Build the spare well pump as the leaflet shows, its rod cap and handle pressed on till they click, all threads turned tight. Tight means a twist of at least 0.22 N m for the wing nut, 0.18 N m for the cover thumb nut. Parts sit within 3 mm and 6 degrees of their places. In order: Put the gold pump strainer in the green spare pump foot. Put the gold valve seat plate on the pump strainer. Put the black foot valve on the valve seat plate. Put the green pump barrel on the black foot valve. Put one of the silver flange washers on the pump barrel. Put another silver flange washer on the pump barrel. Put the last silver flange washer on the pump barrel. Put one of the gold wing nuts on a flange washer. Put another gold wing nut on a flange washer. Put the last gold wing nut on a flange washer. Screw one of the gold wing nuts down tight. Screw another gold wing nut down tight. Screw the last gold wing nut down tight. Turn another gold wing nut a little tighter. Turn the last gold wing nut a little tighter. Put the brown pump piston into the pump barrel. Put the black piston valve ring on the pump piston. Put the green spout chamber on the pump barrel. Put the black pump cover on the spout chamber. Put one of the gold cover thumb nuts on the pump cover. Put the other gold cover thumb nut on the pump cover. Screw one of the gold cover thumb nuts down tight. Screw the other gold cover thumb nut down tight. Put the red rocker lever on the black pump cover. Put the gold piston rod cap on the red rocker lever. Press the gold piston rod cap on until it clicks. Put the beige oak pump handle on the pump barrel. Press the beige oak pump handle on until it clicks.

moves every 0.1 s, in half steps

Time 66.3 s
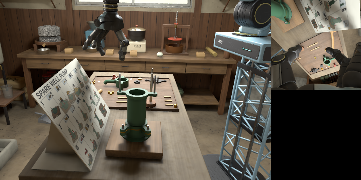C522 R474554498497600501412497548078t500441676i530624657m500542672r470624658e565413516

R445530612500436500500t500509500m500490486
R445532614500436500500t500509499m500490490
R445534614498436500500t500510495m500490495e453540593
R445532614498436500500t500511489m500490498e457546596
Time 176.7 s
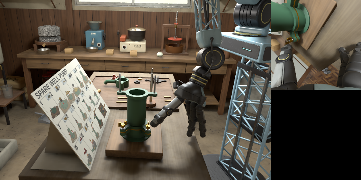C522 R539606428459589481581546538152t500407676i530625657m500591678r470625657e560435477

R489506491
R480500484
R474500485
R469500492
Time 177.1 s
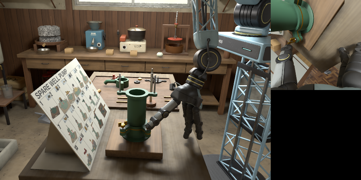C522 R534606425459589480580546538152t500408676i530625657m500591678r470625657e560436476

R467500506t500500499
R468500516
R479500528
R488500533t500499499
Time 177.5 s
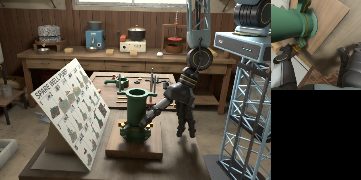C522 R529606429459589480580546539152t500408676i530625657m500591678r470625657e558436479

R500500534
R510500533
R521500529t500501501
R530502520
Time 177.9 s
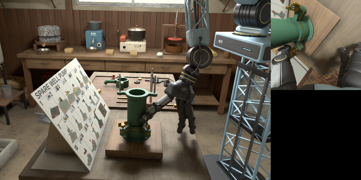C522 R531606435458589480580546538152t500403674i530625657m500591678r470625657e556435484

R534502506t500504502
R535502494t500506503
R532502484t500507504
R525502475t500508504
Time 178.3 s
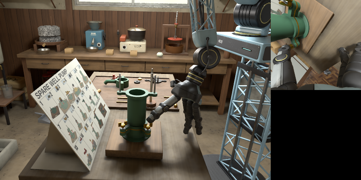C522 R537606434458589480580546537152t500402674i530625657m500591678r470625657e556435482

R514502467t500509505
R504504464t500510505
R492506469t500510504
R479506473t500511504
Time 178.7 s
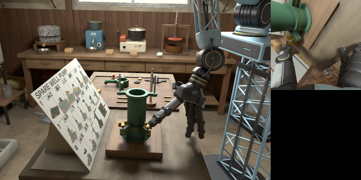C522 R537606427457588480580547537152t500405675i530625657m500591678r470625657e559436478

R471506487
R466506498t500508503
R469502510
R472500519t500502501
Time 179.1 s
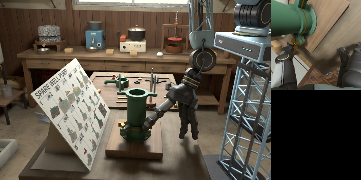C522 R530606427458589480580546538152t500414678i530625657m500591678r470625657e558436478

R481500526t500499500
R492500531t500497499
R504500533t500496498
R514502532t500498499
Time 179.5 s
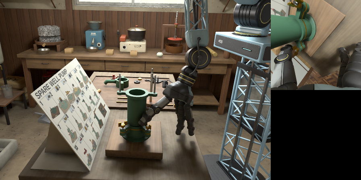C522 R529606433459589480580546538152t500407676i530625657m500591678r470625657e556436483

R525502525t500499500
R532502516
R536502502t500503501
R533500490t500505502
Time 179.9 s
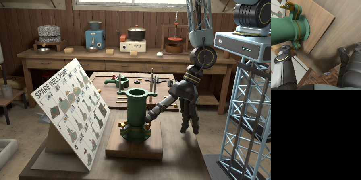C522 R535606435458589480580546537152t500403674i530625657m500591678r470625657e555436484

R529500479t500506502
R524502471t500507503
R512504465
R500504464t500506503
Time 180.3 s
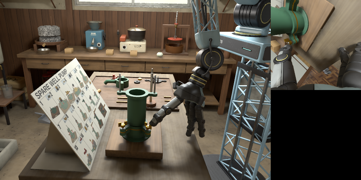C522 R539607430458589480581546537152t500408676i530625657m500591678r470625657e557436480

R484502468
R475500475t500503501
R469502486
R466502496
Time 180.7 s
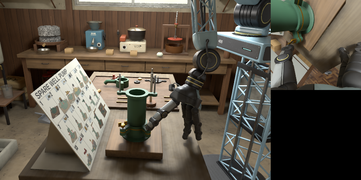C522 R533607425458589480580546538152t500412678i530625657m500591678r470625657e558437477

R478500501t500498499
Rt500496499
Rt500495498
hold
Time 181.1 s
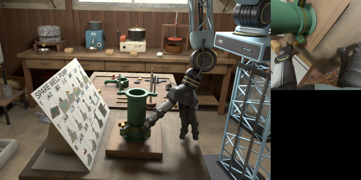C522 R531607425459589480580546538152t500410677i530625657m500591678r470625657e558437478

R498500504t500496498
R489500511
R481500522500500500500
R484500530
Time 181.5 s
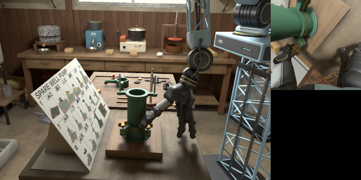C522 R529607428459589480580546539152t500406675i530625657m500591678r470625657e557437480

R496500536
R508500535
R521500529
R530502520t500502501
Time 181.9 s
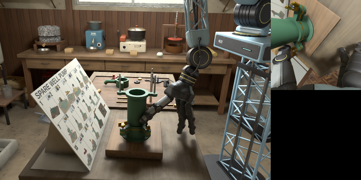C522 R531607435459589480580546538152t500403674i530625657m500591678r470625657e555436485

R533502508t500504502
R535502496
R534502484t500507504
R527502473t500508504
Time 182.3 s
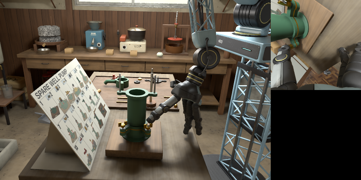C522 R538607434458589480580546537152t500402673i530625657m500591678r470625657e555436483

R514502465t500509505
R500504464t500510504
R488506464t500510504
R475506473t500510504
